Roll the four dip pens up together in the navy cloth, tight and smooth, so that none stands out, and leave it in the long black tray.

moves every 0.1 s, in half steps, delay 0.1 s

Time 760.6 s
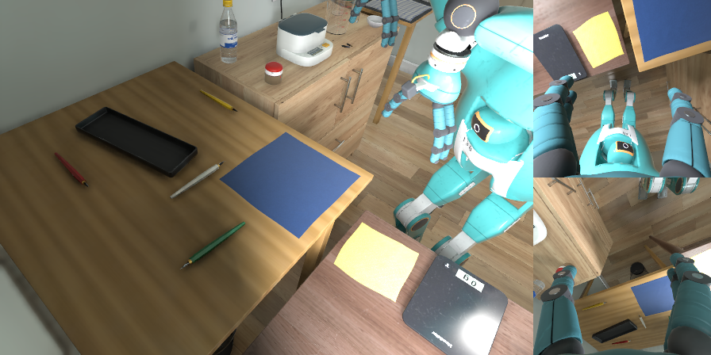C547 R576595472501600500546500411126t500425646i512574647m488574647e616552533 L580607380500600500455500589126t500575645i512426647m488426647e640562338

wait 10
B501499501
B502496505
B504492511
B507489517
B509485522
B511481527
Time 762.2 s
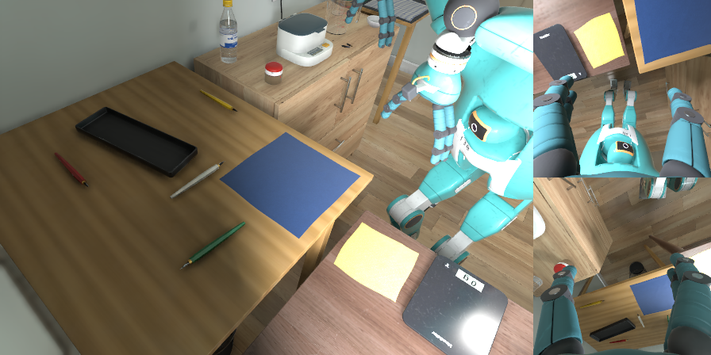C547 R571595470501600500549500413126t500425646i512574647m488574647e607552532 L579607378500600500451500587126t500575645i512426647m488426647e641562338

B513478531
B515475536
B517473540
B519470544
B520468547
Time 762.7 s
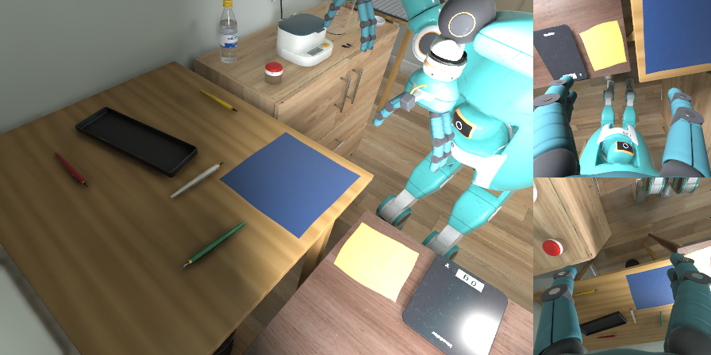C547 R557595463501600501559500419126t500425646i512574647m488574647e587552528 L575607372500600500442500581126t500575645i512426647m488426647e641562340

B521466550
B522464552
B523463553
B524463554
B524463555
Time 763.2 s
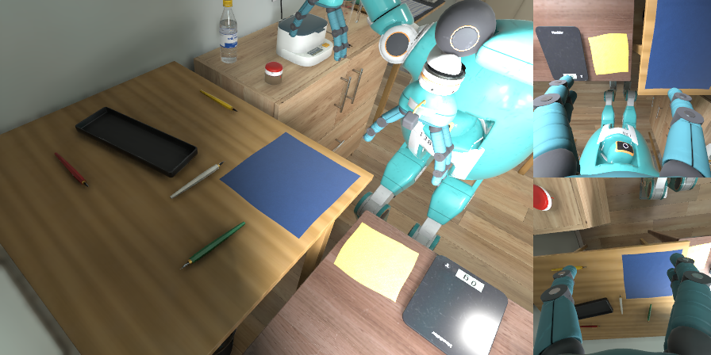C547 R533595445500600501574500433126t500425646i512574647m488574647e546552514 L570607360500600500426500567126t500575645i512426647m488426647e641562342

B524462555
B524463555
B523464553
B522464552
B521466549
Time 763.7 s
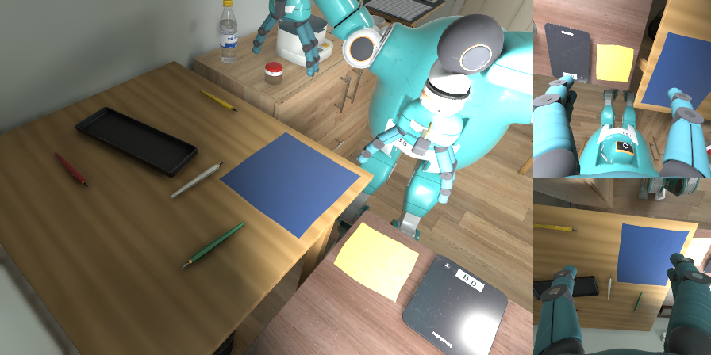C547 R514596423500600501586500450126t500425646i512574647m488574647e512552493 L567607347500600500414500551126t500575645i512426647m488426647e640562344

B520468547
B519470544
B517472541
B515475537
B513478532
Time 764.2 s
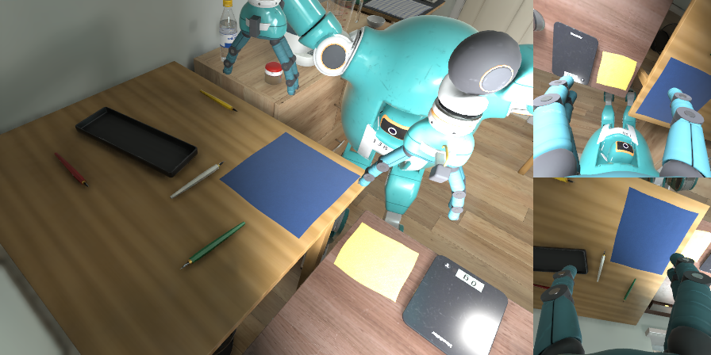C547 R502596404500600501593500463126t500425646i512574647m488574647e493552476 L567607338500600500407500537126t500575645i512426647m488426647e640562346

B511481527
B509485522
B507488517
B505492511
B503496506
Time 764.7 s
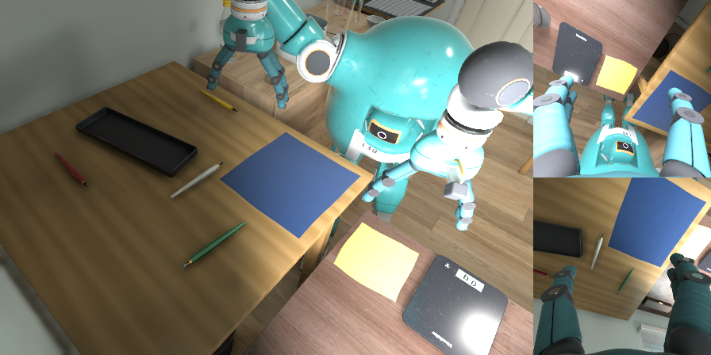C547 R497596391500600501596500473126t500425646i512574647m488574647e480552461 L567607331500600500404500527126t500575645i512426647m488426647e639562347

hold
hold
hold
hold
hold
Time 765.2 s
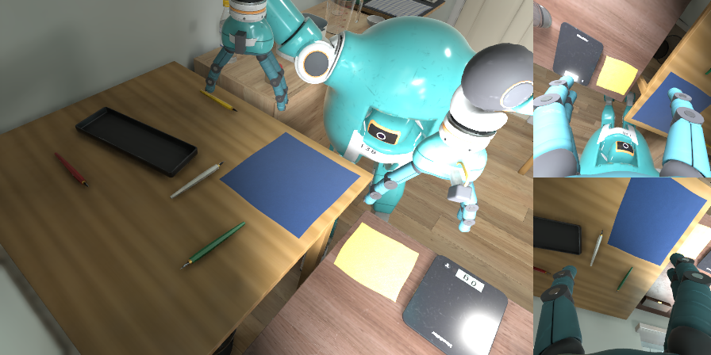C547 R497595390500600501596500474126t500425646i512574647m488574647e479552461 L568607331500600500404500527126t500575645i512426647m488426647e639562347

hold
hold
L506506500500488500500t500496500i500504500m500504500
L515512499500474500500t500488500i500512500m500512500
L529520498500452500500t500488500i500512500m500512500
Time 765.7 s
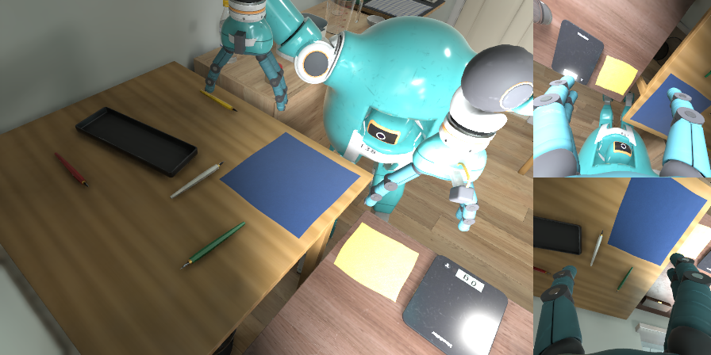C547 R496596390500600501596500474126t500425646i512574647m488574647e479552461 L569608331500600500402500518122t500570646i512431647m488431647e641562347

L539528497500432500500t500490500i500511500m500511500
L544534498500422500500t500493500i500511500m500511500
L546536497502418499500t500494500i500511500m500511500
L546534497503418501500t500495500i500511500m500511500e547494503
L547536496500416500500t500494500i500511500m500511500
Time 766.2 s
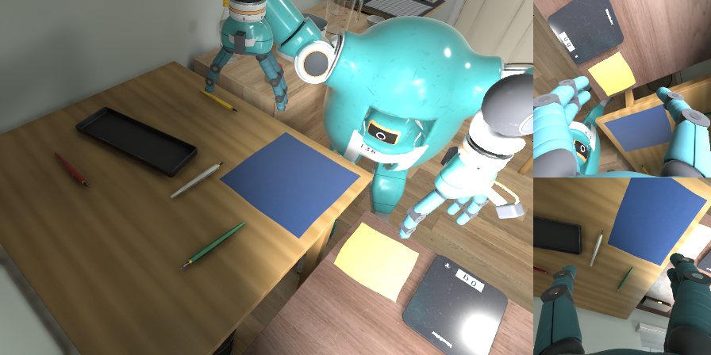C547 R496596390500600501596500474126t500425646i512574647m488574647e479552461 L579616330500600501410501457093t500558646i512447647m488447647e651563346

L546534499500418500500t500493500i500511500m500511500
L546536499502418499500t500492500i500511500m500511500
L544534498502420499500t500491500i500512500m500512500
L541532496502424499500t500491500i500512500m500512500
L531524498500442500500t500491500i500512500m500512500e528496507
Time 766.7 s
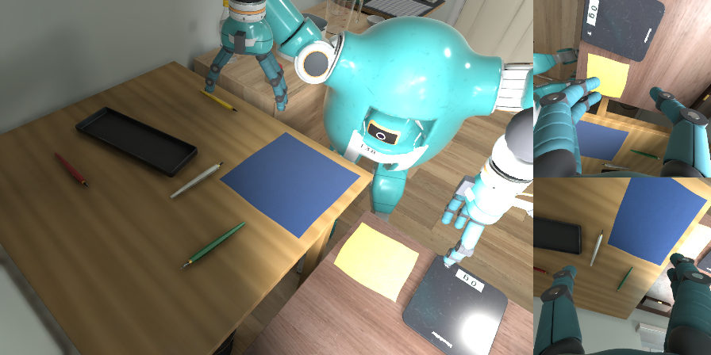C547 R496595390500600501596500474126t500425646i512574647m488574647e479552461 L593626330500600501470501404063t500546646i512465647m488465647e665562347

L521516499500462500500t500491500i500506500m500506500
L510506499499482498500t500489500i500505500m500505500
Lt500488500
Lt500496499i500505499m500505499
Lt500487496i500511497m500511497
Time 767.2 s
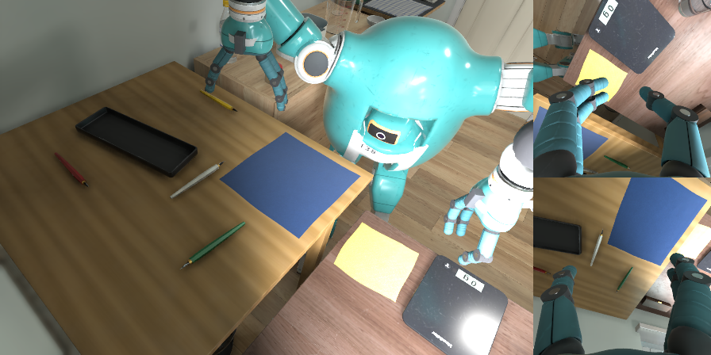C547 R496596390500600501596500474126t500425646i512574647m488574647e479552461 L595629330500600501488501401040t500531646i512474647m488474647e667562348

Lt500496499i500502499m500502499
R498500501 Li500497501m500497501
R494502502500502500500
R488502502498506501500 Li500496501m500496501
R480504505498508501500e496508512 Lt500501501
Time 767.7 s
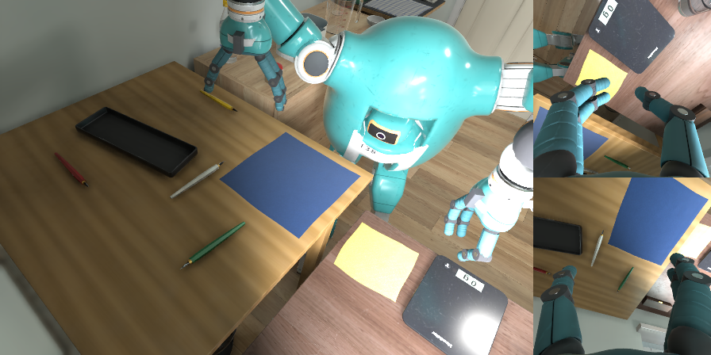C547 R496596391500600501596500472126t500425646i512574647m488574647e479553461 L595628330500600501487501401035t500527645i512475647m488475647e667562348

R474506505497510499500e494508515
R468508507496514499500e491512518
R465512508496516499500e489516518
R463516509497516499500e487520517
R458518508497518499500e485524518
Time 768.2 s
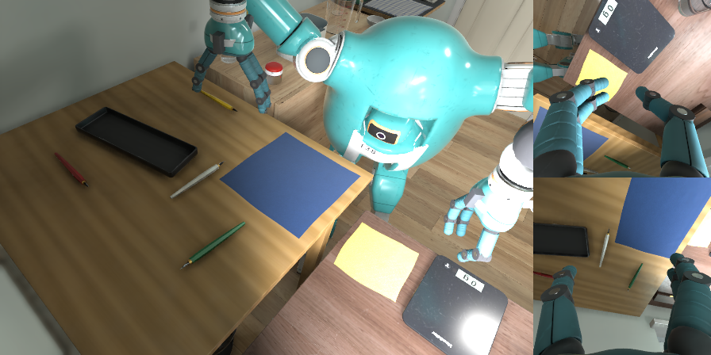C547 R487599392501600497592498460126t500425646i512574647m488574647e476557466 L595629330500600501487501401037t500528646i512474647m488474647e667562348

R458522508497518499500e485526518
R460526507497518499500e484530516
R462530507497518499500e481532513
R463534504499518496500e480532511
R467536503499516496500e481532506
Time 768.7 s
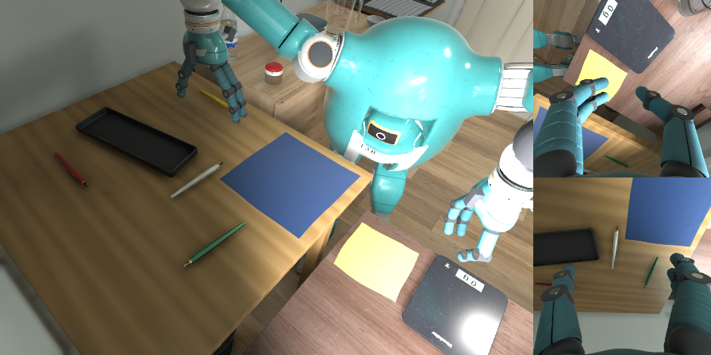C547 R477605393502600495585495447126t500425646i512574647m488574647e472564469 L595628330500600501487501401037t500528646i512474647m488474647e667562348

R470540500501514497500e482534502
R476540498501512497500e482534496
R479540494502512499500e481532494
R485540493502510499500e484528491
R489540491504510499500e485524488
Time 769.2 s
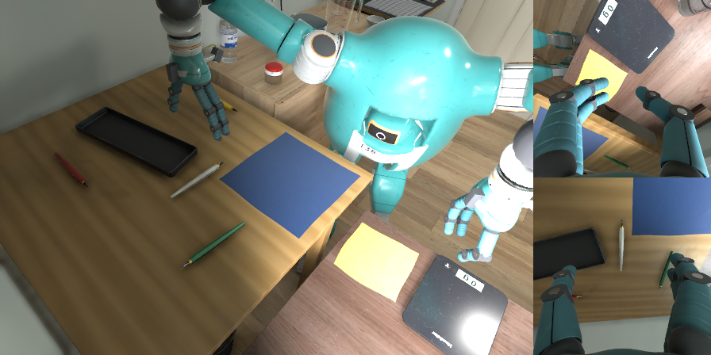C547 R470616392504600495577494436126t500425646i512574647m488574647e466574469 L595628330500600501487501401037t500528646i512474647m488474647e667562348

R490536491504508501500e487524486
R492530488503506501500e488520485
R496530489503504501500e490516484
R499526490503504501500e493510486
R499524490503502503500e493510486
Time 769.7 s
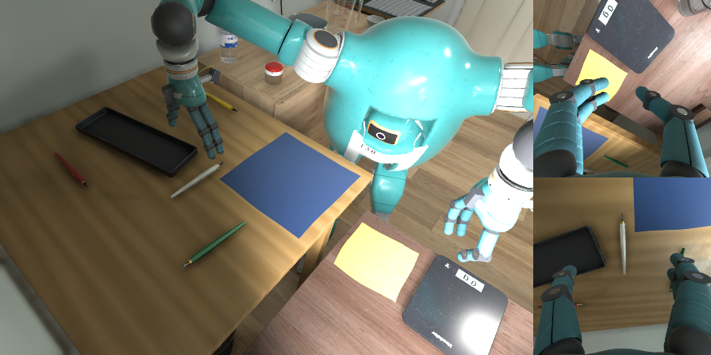C547 R469625389503600498573497432126t500425646i512574647m488574647e463579465 L595628330500600501487501401037t500528646i512474647m488474647e667562348

R499518492503502503500e494510487
R500514494e496506489
R500512494501502502500e497504491
R501508496501500502500
R501504497501500502500
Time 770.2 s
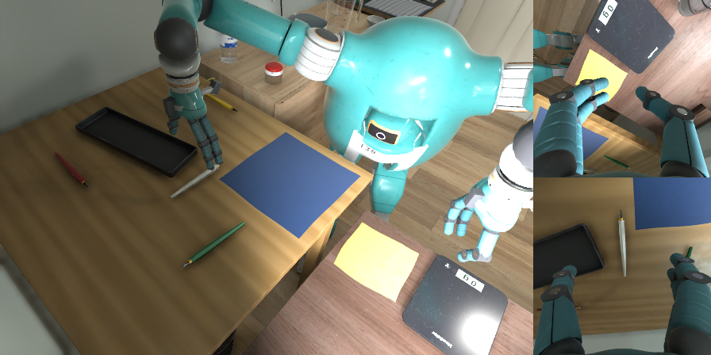C547 R469628387500600499572499431126t500425646i512574647m488574647e462580462 L595628330500600501487501401037t500528646i512474647m488474647e667562348

hold
hold
R498514501t500501500i500499500m500499500
R498534501t500510500i500490500m500490500
R498560501t500512500i500488500m500488500
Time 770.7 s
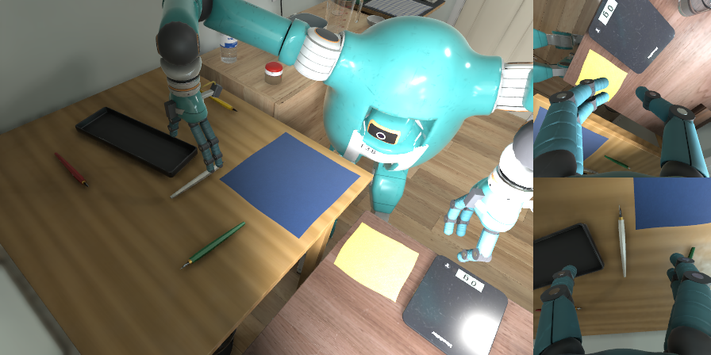C547 R468632387500600500572500431126t500428646i512571647m488571647e462580462 L595629330500600501487501401037t500528646i512474647m488474647e667562348

R500574500t500511499i500489499m500489499
R500564500t500508499i500490499m500490499
R500544500t500506500i500489500m500489500
R500522500t500506500i500488500m500488500
R500506500t500506500i500488499m500488499
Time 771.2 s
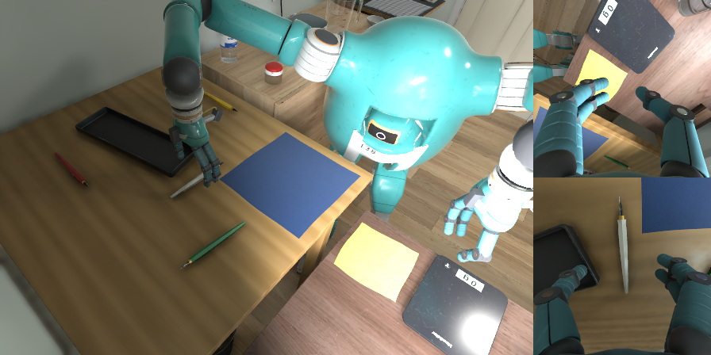C547 R469646387500600500572500431096t500441646i512554647m488554647e462581463 L595629330500600501487501401037t500528646i512474647m488474647e667562348

Rt500507500i500488495m500488495
Rt500508500i500488489m500488489
Rt500509500i500487486m500487486
R501504502t500509497i500489489m500489489
R505514502t500509493i500489494m500489494
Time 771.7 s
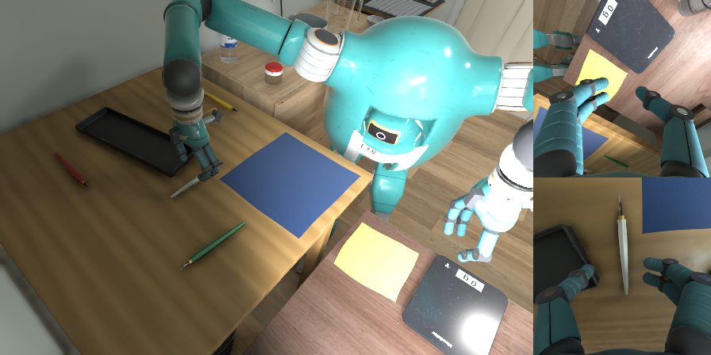C547 R469646387500600500572500431060t500454645i512532633m488532633e462581463 L595628330500600501487501401037t500528646i512474647m488474647e667562348

R508522504500498500500t500509489i500490498m500490498
R508526504t500512486i500494499m500494499
R505526502501498502500t500511490i500495499m500495499
R503524501t500508495i500497500m500497500
R502522499t500506499
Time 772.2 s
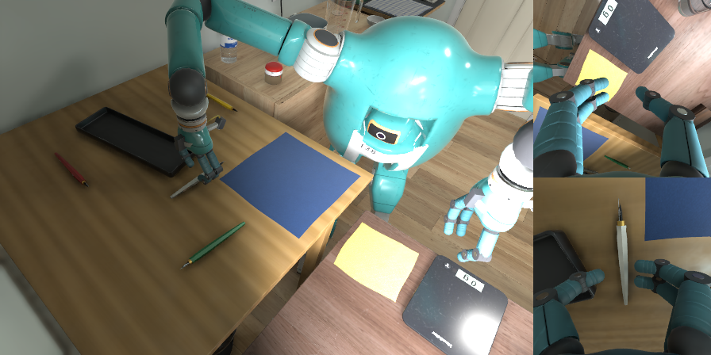C547 R470652388500600500573500432036t500470630i512522630m488522630e462581462 L595628330500600501487501401037t500528646i512474647m488474647e667562348

R500516500t500505500
R500510500t500504500
R500506500t500505499i500499499m500499499
R500504500t500501500i500499500m500499500
R500504500t500501499i500498499m500498499
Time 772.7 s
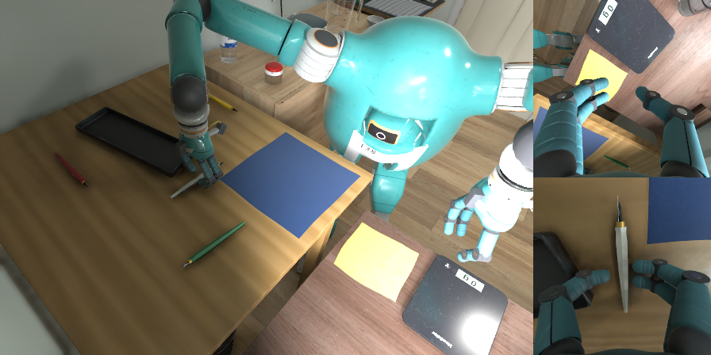C547 R470656388500600500573500432026t500477629i512520630m488520630e462581462 L595628330500600501487501401037t500528646i512474647m488474647e667562348

Rt500501500i500500501m500500501
R500502500i500501500m500501500
R500502500
R500502500
R500502500
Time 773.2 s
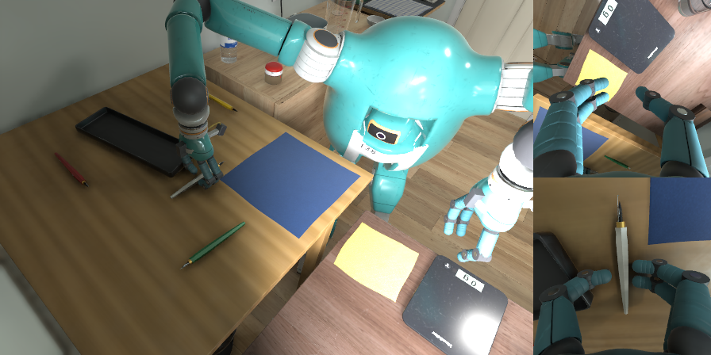C547 R470656388500600500573500432026t500478629i512521630m488521630e462581462 L595628330500600501487501401037t500528646i512474647m488474647e667562348

R500502500
R500502500
R500502500
R500502500t500505500i500495500m500495500
R500502500
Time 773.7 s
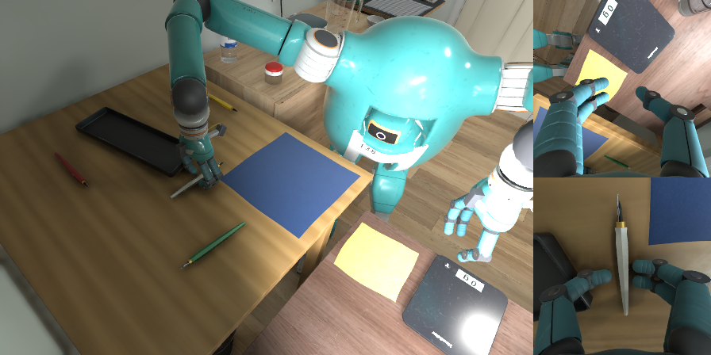C547 R470657388500600500573500432024t500479629i512520630m488520630e462581461 L595628330500600501487501401037t500528646i512474647m488474647e667562348

Ri500495500m500495500
Rt500503500i500495500m500495500
Ri500495500m500495500
Rt500503500i500495500m500495500
Rt500503500i500495500m500495500
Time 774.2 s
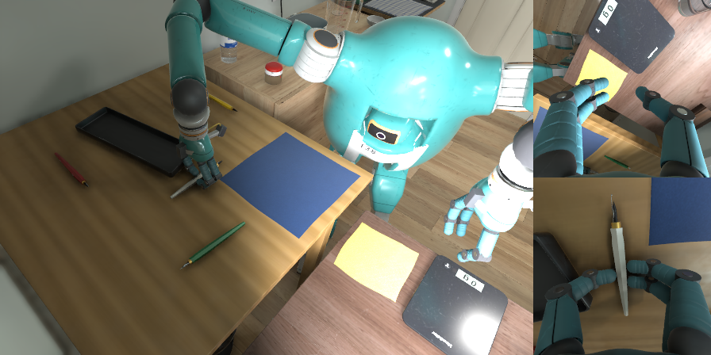C547 R470657388500600500573500432011t500484629i512513631m488513631e462581461 L595628330500600501487501401037t500528646i512474647m488474647e667562348

Rt500499500i500499500m500499500
R500502500t500501499i500499499m500499499
Rt500502498i500498498m500498498
hold
Rt500504499i500497499m500497499
R500502500t500503499
hold
hold
R500504500
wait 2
R500502500
R500500500
R500496500
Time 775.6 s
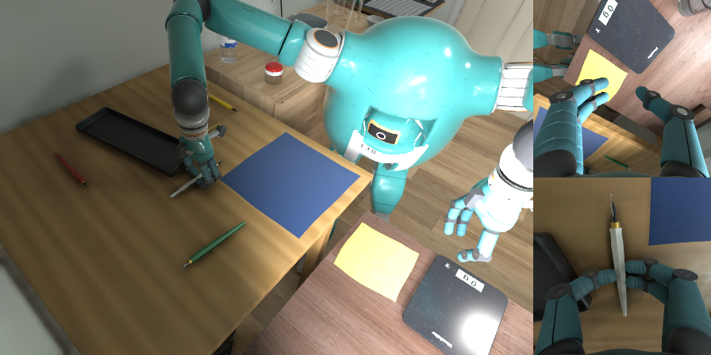C547 R470657388500600500573500432009t500485629i512511630m488511630e462581461 L595629330500600501487501401037t500528646i512474647m488474647e667562348

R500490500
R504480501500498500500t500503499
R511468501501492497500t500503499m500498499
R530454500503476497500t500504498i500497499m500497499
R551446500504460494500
